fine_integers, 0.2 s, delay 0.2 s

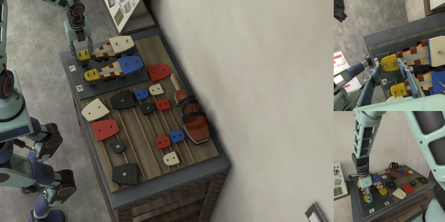R 384 213 107, 1 0 -100, 100 -1 1, 54. Base. Camera 191 -1049 1612, 24 48 -84, 93 -37 5
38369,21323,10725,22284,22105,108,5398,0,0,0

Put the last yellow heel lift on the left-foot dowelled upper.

38386,21323,10650,22287,22102,119,6441,1,-4,0
